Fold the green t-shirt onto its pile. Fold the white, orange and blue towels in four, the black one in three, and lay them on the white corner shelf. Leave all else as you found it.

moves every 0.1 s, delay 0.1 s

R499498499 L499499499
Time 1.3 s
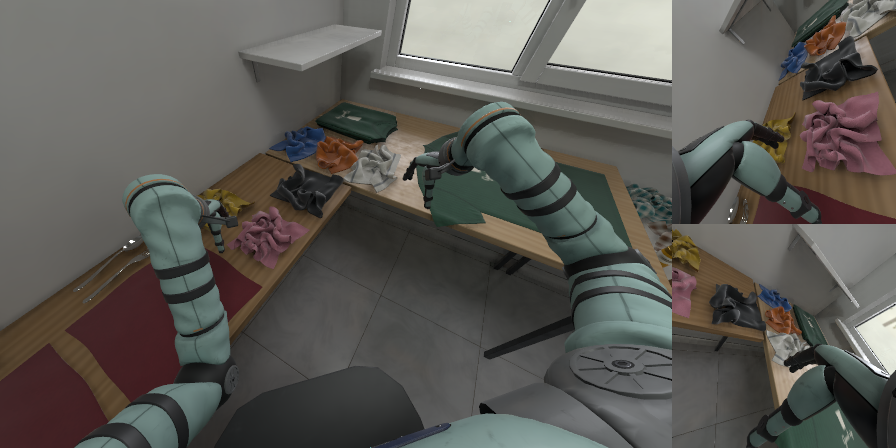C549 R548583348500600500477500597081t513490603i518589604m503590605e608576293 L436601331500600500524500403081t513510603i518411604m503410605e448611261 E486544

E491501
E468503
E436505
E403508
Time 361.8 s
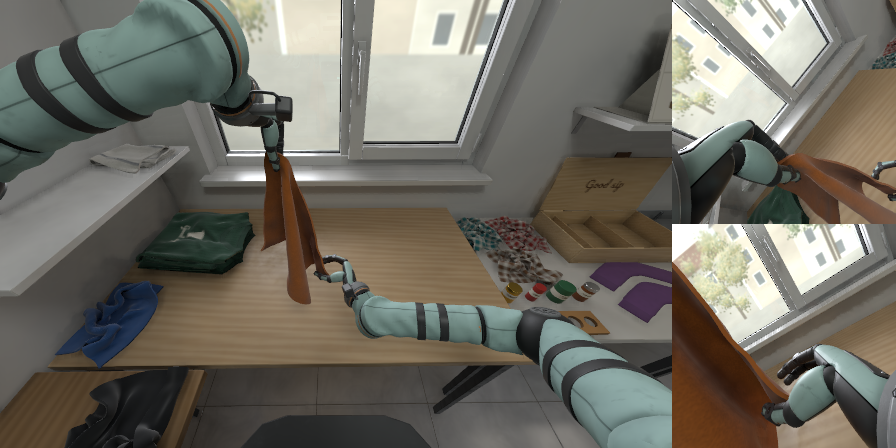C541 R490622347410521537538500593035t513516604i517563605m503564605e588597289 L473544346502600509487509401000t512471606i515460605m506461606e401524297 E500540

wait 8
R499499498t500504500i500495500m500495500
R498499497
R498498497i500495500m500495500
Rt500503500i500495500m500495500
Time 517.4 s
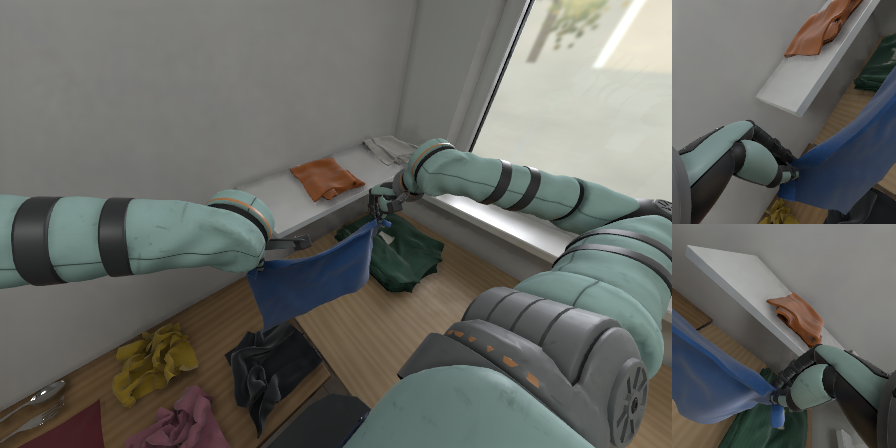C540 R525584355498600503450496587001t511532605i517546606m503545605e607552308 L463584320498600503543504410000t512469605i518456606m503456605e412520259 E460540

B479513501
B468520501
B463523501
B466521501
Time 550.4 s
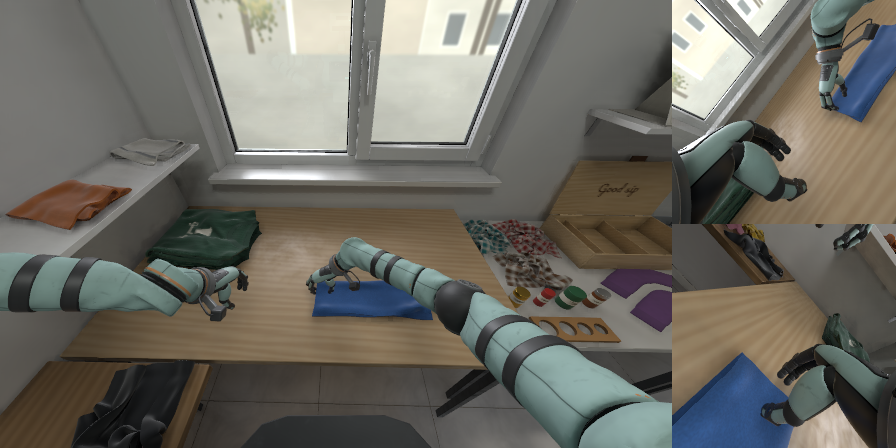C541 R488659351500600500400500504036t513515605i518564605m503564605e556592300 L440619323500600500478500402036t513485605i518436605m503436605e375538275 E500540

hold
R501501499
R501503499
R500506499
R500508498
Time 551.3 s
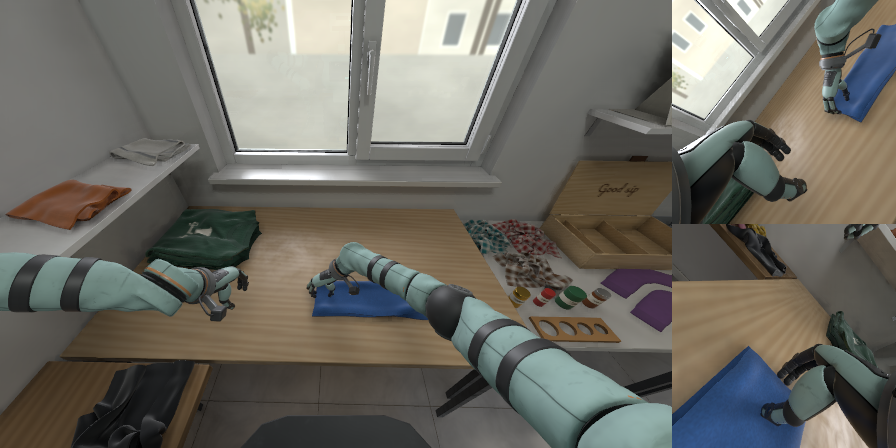C541 R488664351499600499400499504036t513515605i518564605m503564605e551593298 L440619323500600500478500402036t513485605i518436605m503436605e375538275 E500540

Rt500501500
hold
hold
Rt500503500i500497500m500498500
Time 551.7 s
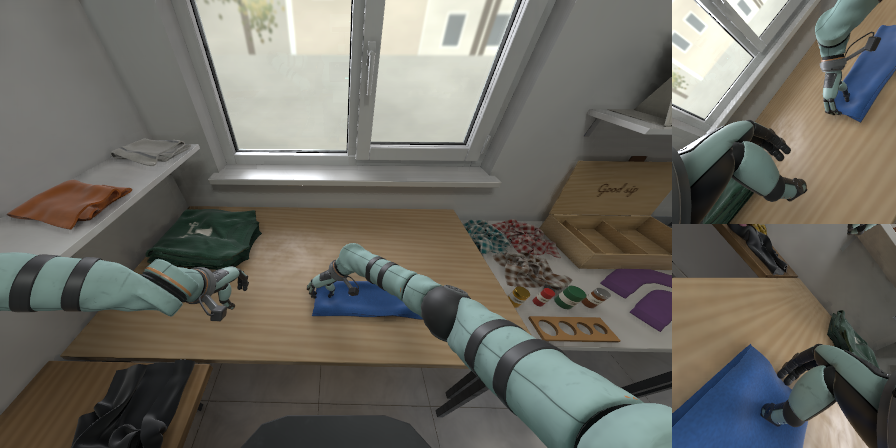C541 R488665352500600500400500504036t513515604i518564605m503564605e549593299 L440619323500600500478500402036t513485605i518436605m503436605e375538276 E500540

R502501499t500505500i500495500m500495500
R503501498i500495500
R503501498i500495500m500495500
R503501499t500505500i500495500m500495500
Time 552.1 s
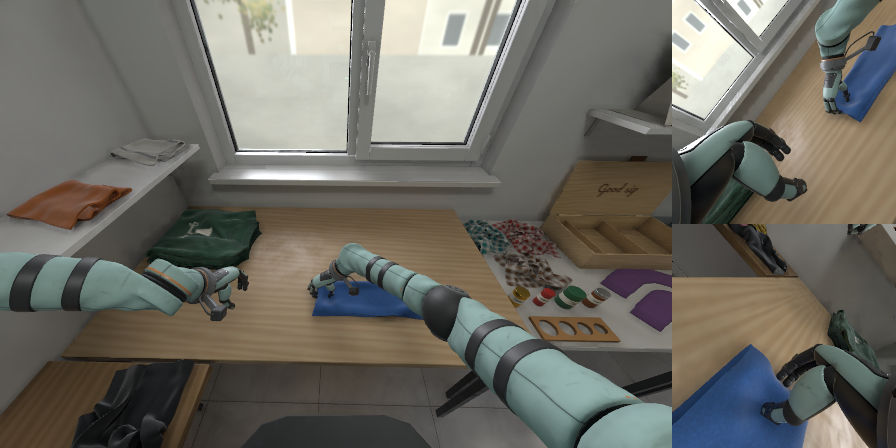C541 R488665352500600500400500504031t513516604i517560605m503560605e550593299 L440619323500600500478500402036t513485605i518436605m503436605e375538275 E500540

R503501499i500495500m500495500
R503501498t500505500i500495500m500495500
R503501498t499505500i500494500m500495500
R504501499t500505500i500494500m500495500
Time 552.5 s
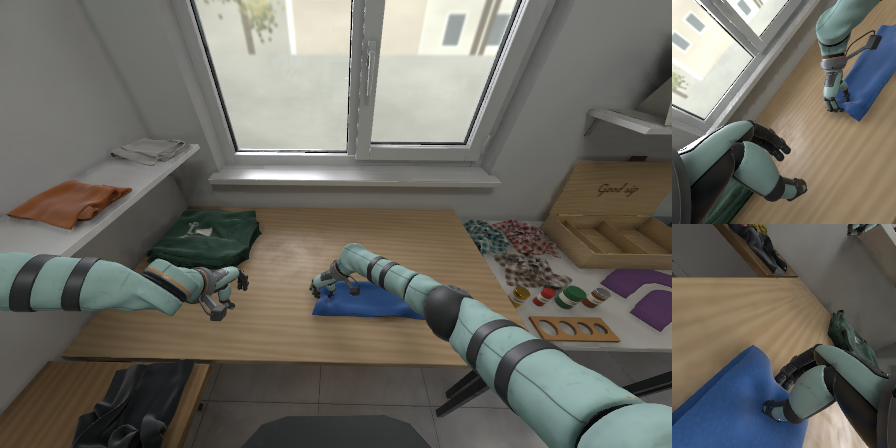C541 R489665352500600500400500504023t513518605i517554606m503554605e551594299 L440619323500600500478500402036t513485605i518436605m503436605e375538275 E500540

Rt500506500i500494500m500495500
R503501498t499506500i500493500m500495500
R503502498t499501500i500493500m500494500
R503502499i500491499m500494500
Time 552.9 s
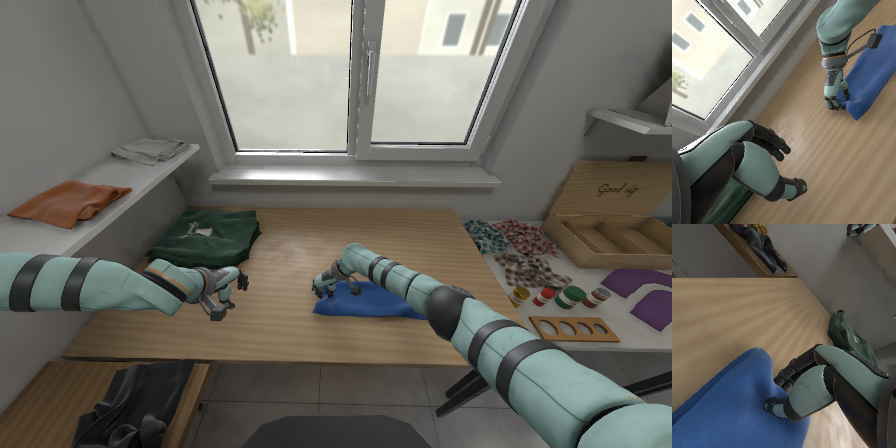C541 R490665352500600500400500504015t513521605i518549606m503549606e552594299 L440619323500600500478500402036t513485605i518436605m503436605e375538276 E500540

R504502499i500490497m500494499
Ri500496498m500493499
Ri500497499m500493499
Ri499499499m500494499
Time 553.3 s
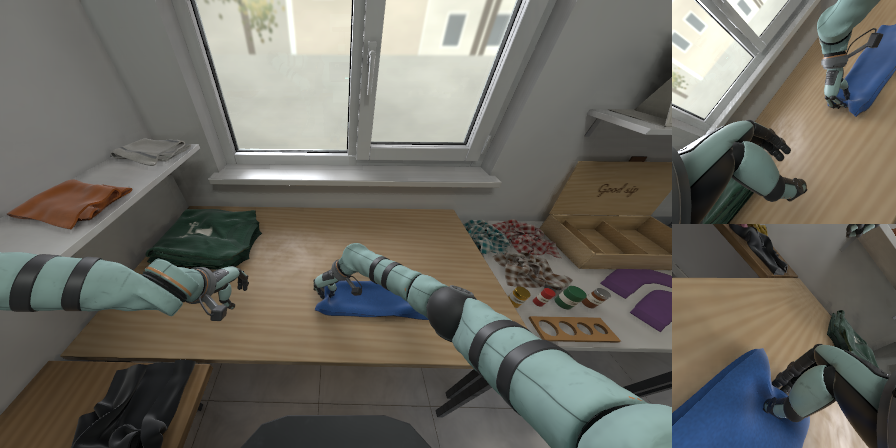C541 R490665352500600500400500504011t513520605i518544606m503544606e552594299 L441619323500600500478500402036t513485605i518436605m503436605e376538276 E500540

Rt500510498i499494498m501497498
Rt501518496i499489496m501495497
Rt502523493i499486494m501493495
Rm501493496
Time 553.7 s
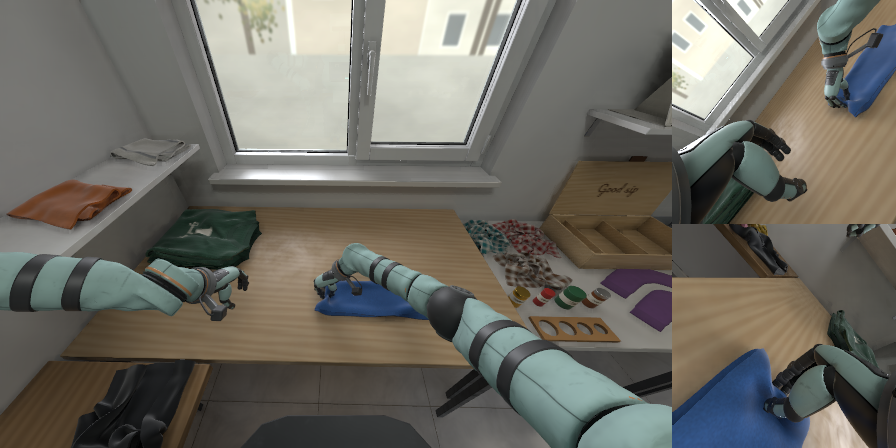C541 R490665352500600500400500504009t513521605i518543606m503543606e552594299 L440619323500600500478500402036t513485605i518436605m503436605e376538276 E500540

hold
Rt502522494m501492497
R502501498t502522493
R504497498i494489495
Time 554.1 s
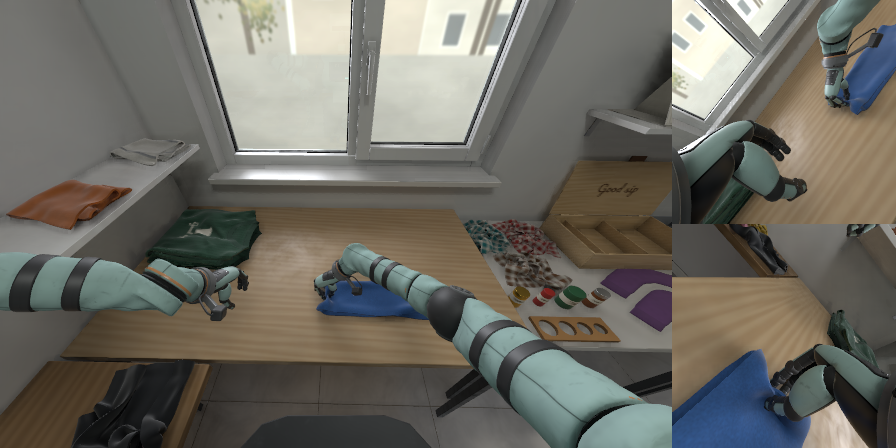C541 R490665352500600500400500504006t513522605i522540605m505542606e552594299 L440619323500600500478500402036t513485605i518436605m503436605e375538275 E500540

R506491498500500501500t501523493m499491496
R509484498500500502500
R512479498500500503500i497487494
R515475498500499504500
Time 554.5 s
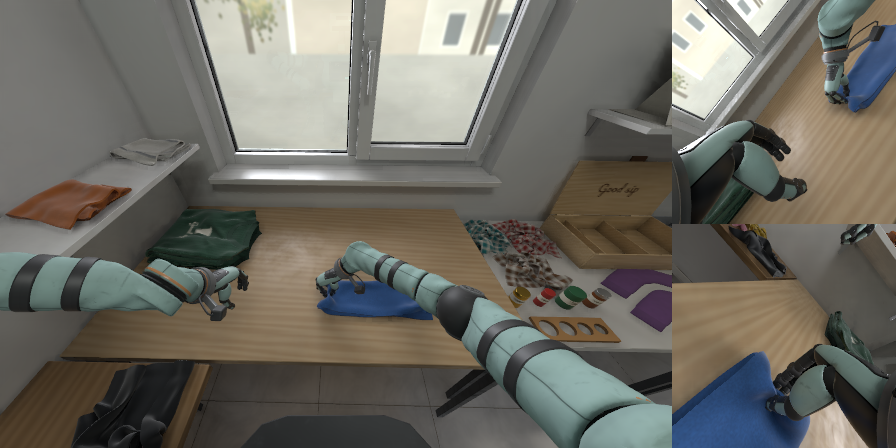C541 R493662351499600500400499504006t511523605i518542605m503542606e558594298 L440619323500600500478500402036t513485605i518436605m503436605e376538275 E500540

R517473498500499504500i498486494e528492503
R519473498499500504500
R518476499499500503500
R511485499500500502500t504523493m501490495
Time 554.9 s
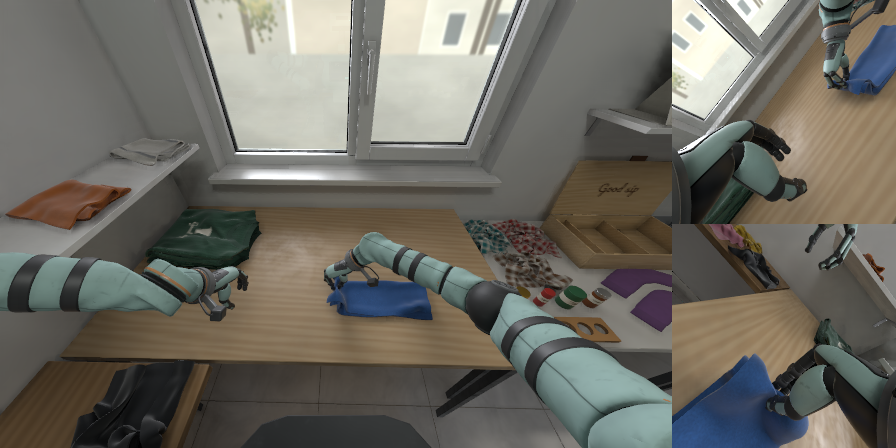C541 R499651351493600500400493503006t511523605i517541605m503542607e571591299 L440619323500600500478500402036t513485605i518436605m503436605e375538275 E500540

R504494499
hold
Ri499486493
Rt504524492
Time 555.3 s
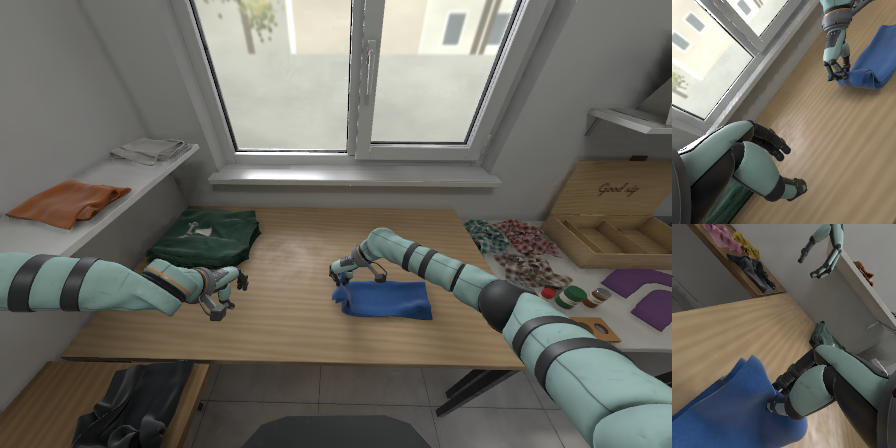C541 R502647351492600500400492503005t511523605i517541605m501541606e575590299 L440619323500600500478500402036t513485605i518436605m503436605e375538275 E500540

hold
hold
hold
R511489499500500502500
R521480498500500503500i498486493
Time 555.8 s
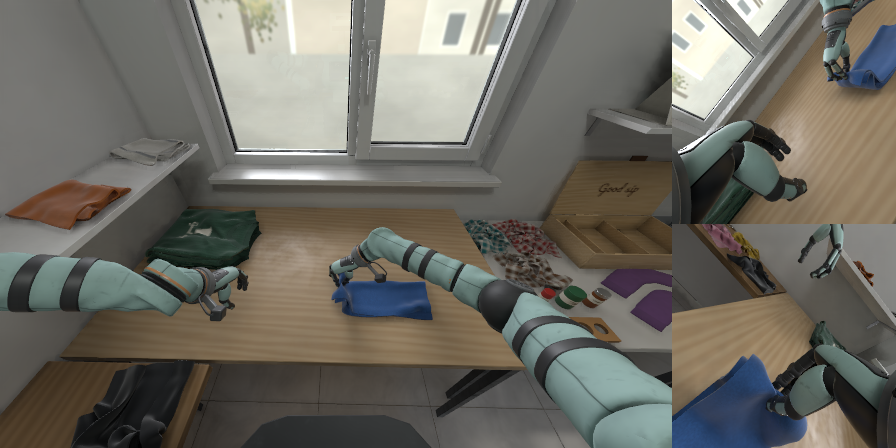C541 R502647351492600500400492503005t511523605i518541605m501541607e575590299 L440619323500600500478500402036t513485605i518436605m503436605e375538275 E500540

R525478498500500504500
R526480498500500504500
R528482498500500504500
R529484499499500504500
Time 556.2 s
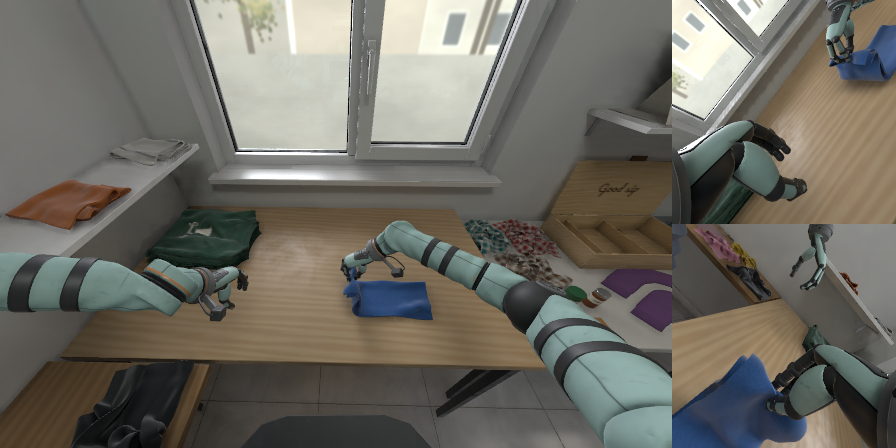C541 R511639351487599501401487504005t511523605i519541605m501541607e586588296 L440619323500600500478500402036t513485605i518436605m503436605e375538275 E500540

R529488499499500504500
R530491498500499504500
R531495498500499504500
R532498499500500504500
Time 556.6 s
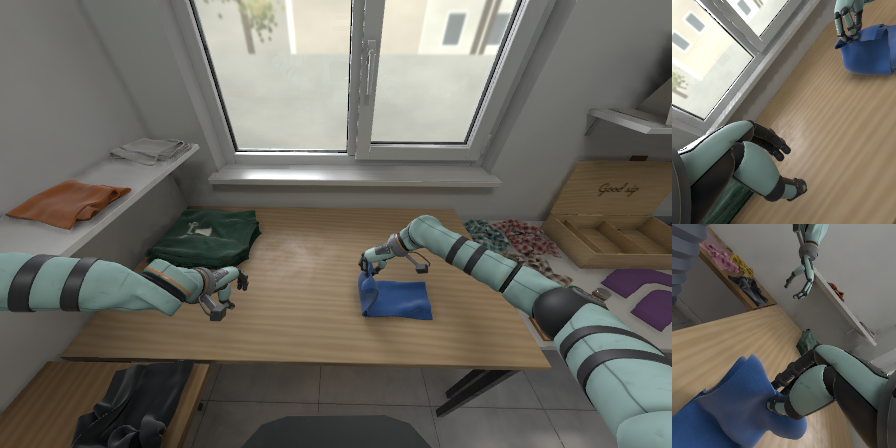C541 R524633350481598500402481503005t511523605i519541605m501541607e595586292 L440619323500600500478500402036t513485605i518436605m503436605e375538275 E500540

R532500498500500504500
R531503498500500504500
R530507498500500504500
R528512498500500504500
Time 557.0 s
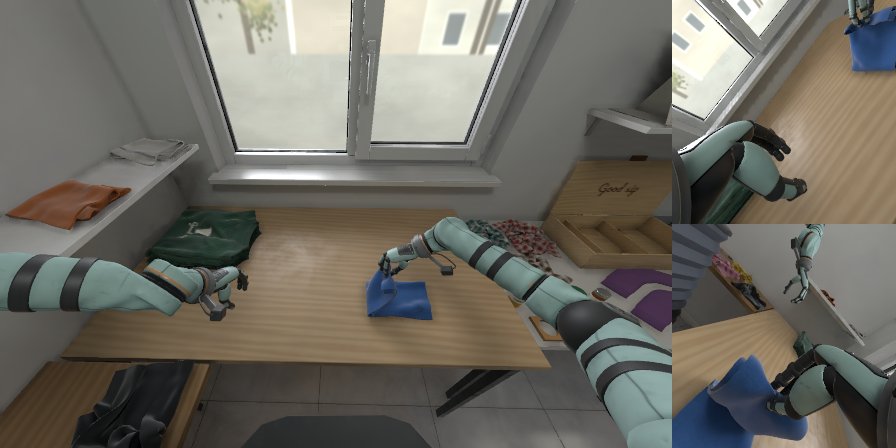C541 R538634350475597501403475503005t511523605i519541605m501541607e602588286 L440619323500600500478500402036t513485605i518436605m503436605e375538275 E500540

R526515498500500503500
R524517498500500503500
R523520499500500504500
R520522498500500504500
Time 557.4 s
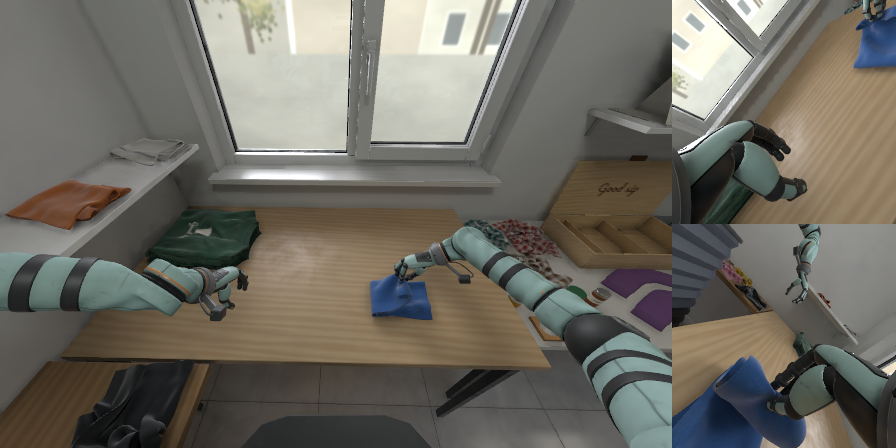C541 R550641349469595501405469503005t511524605i519541605m501541607e603591283 L440619323500600500478500402036t513485605i518436605m503436605e375538275 E500540

R516521498500500503500
R513518499500500502500
R510514500500500502500
R506510499
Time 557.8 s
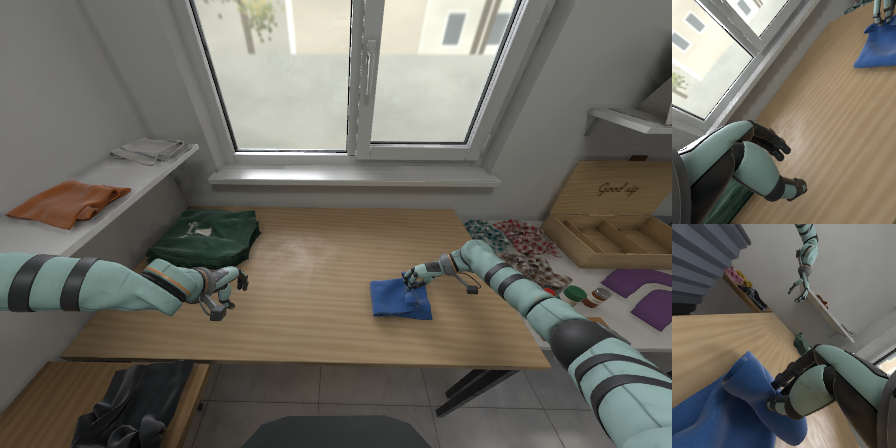C541 R557650349464593500407464503005t511524605i519541605m501541607e599595283 L440619323500600500478500402036t513485605i518436605m503436605e375538275 E500540

R503505498
hold
hold
hold
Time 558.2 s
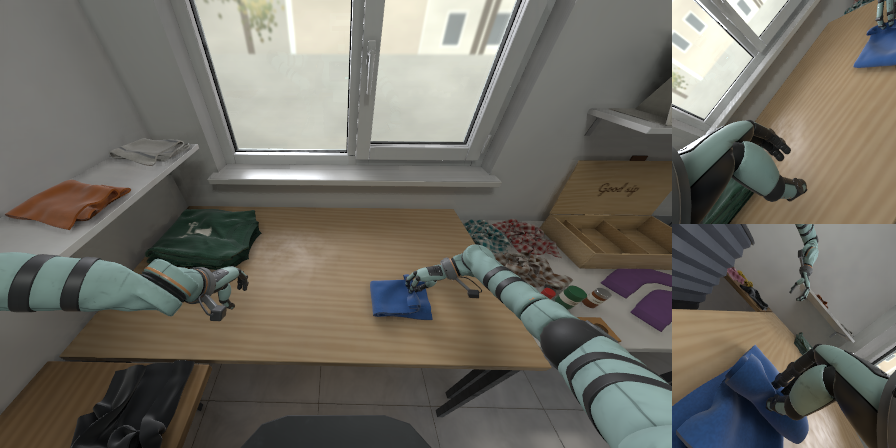C541 R559654349463593500407463503005t511524605i519541605m501541607e597596284 L440619323500600500478500402036t513485605i518436605m503436605e375538275 E500540

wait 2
R499498499
hold
R499499499
hold
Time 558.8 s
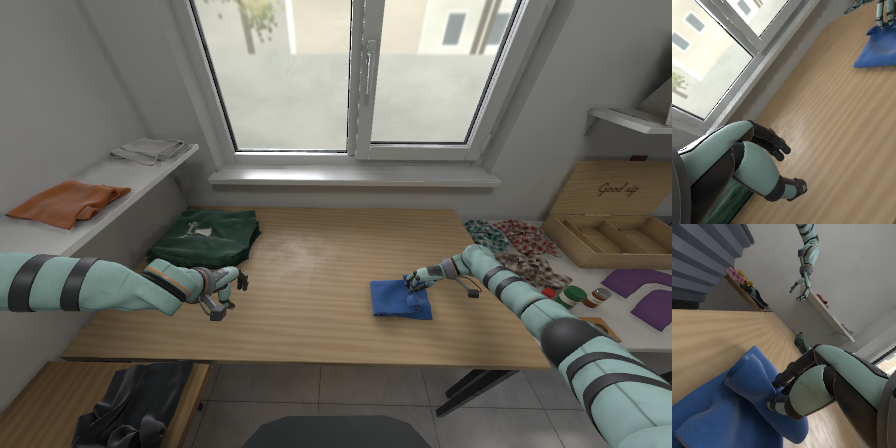C541 R559654349463593500407463503005t511524605i519541605m501541607e597596284 L440619323500600500478500402036t513485605i518436605m503436605e375538275 E500540

hold
R506499498501500504500
R511499498501501508500
R508499498
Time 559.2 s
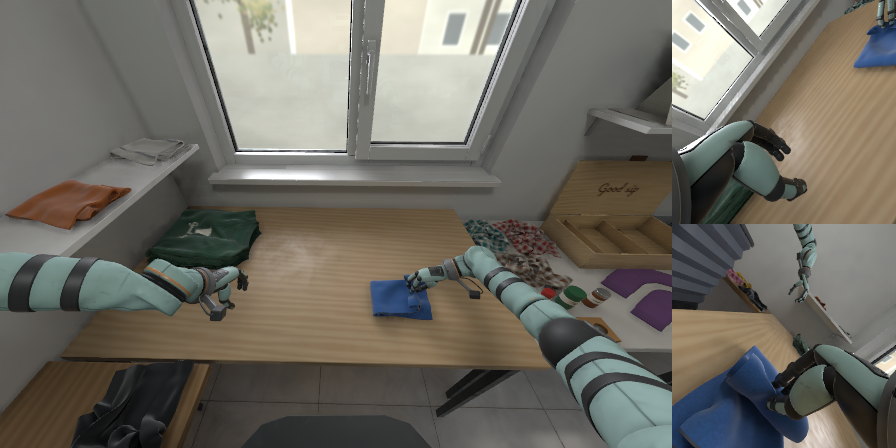C541 R560654349459591501409459503005t511524605i519541605m501541607e596596284 L440619323500600500478500402036t513485605i518436605m503436605e375538275 E500540

R502499498500500502500
hold
hold
hold
Rt503522493i497487494m503491495e496503500
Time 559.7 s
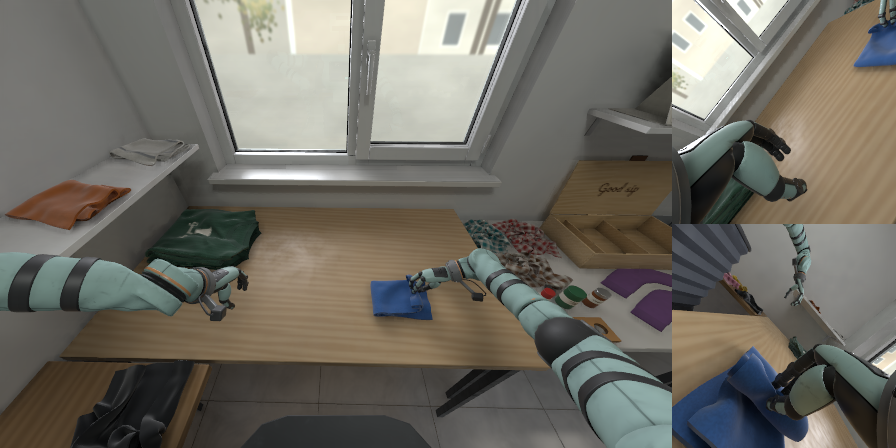C541 R561654349456590501410456503005t511524605i519541605m501541607e595596285 L440619323500600500478500402036t513485605i518436605m503436605e375538275 E500540

R500497499t503512497i499499499m502501498
R500496499t502494500i501519502m500520500
R500495499t501483500i499529501m500528499e498502499
R503496498t501479499i499529498m500523498e497503500
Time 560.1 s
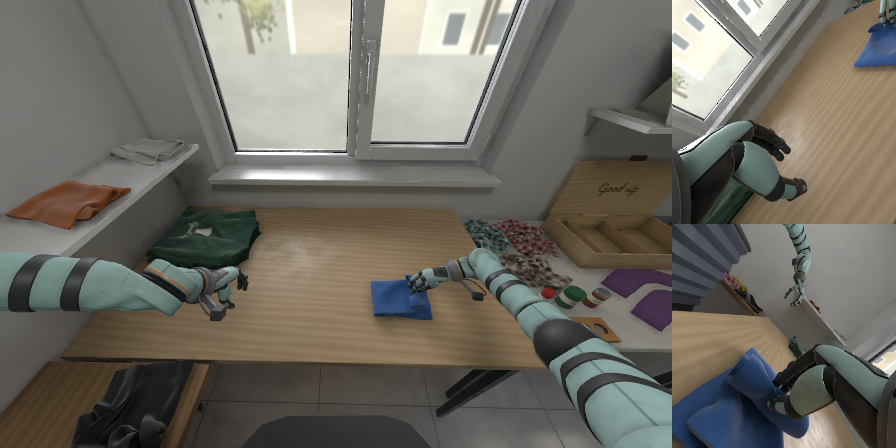C541 R561653349456590501410456503010t512524605i519546606m503548607e595597284 L440619323500600500478500402036t513485605i518436605m503436605e375538275 E500540

R505498498t500486499i498518498m501515498e497501501
R505498498i499507499e498501502
R505498499m500503500e498500502
R505498499
